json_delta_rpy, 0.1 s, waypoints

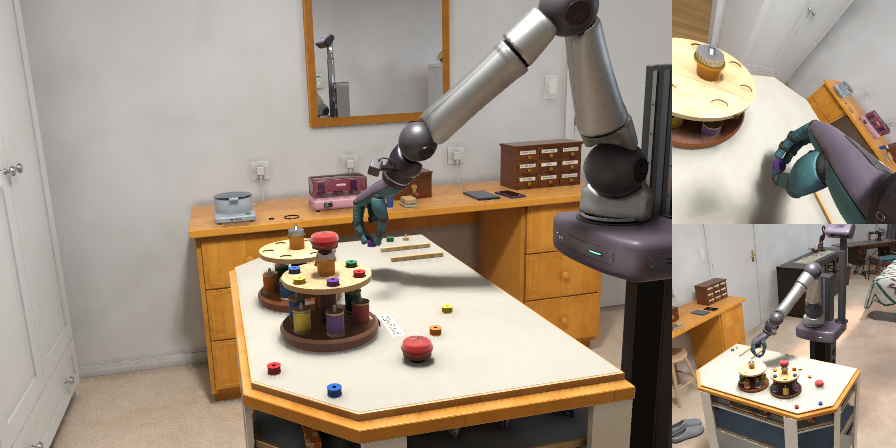R 538 -133 107, 0 0 -100, 58 -81 0, 15, tips 15 32 124, 24 61 125, 6 62 125, -10 41 60, -21 40 54. Base. Camera 852 1077 432, -19 -96 -23, -98 20 -5

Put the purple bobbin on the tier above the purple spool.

{"arm": {"position": {"x": 33.8, "y": 20.5, "z": 16.9}, "rotation": {"roll": 0.1, "pitch": -0.1, "yaw": 1.6}, "grip": 0.00, "thumb": {"thumb_x": -0.3, "thumb_y": 4.5, "thumb_z": -1.3}, "index": {"index_x": 0.2, "index_y": -1.7, "index_z": -0.1}, "middle": {"middle_x": -0.1, "middle_y": -3.1, "middle_z": -1.0}, "ring": {"ring_x": 0.0, "ring_y": 0.8, "ring_z": -0.8}, "little": {"little_x": 0.2, "little_y": 0.7, "little_z": -0.7}}, "base": {"forward": -0.2, "left": 0.1, "turn_left": 0.0}}
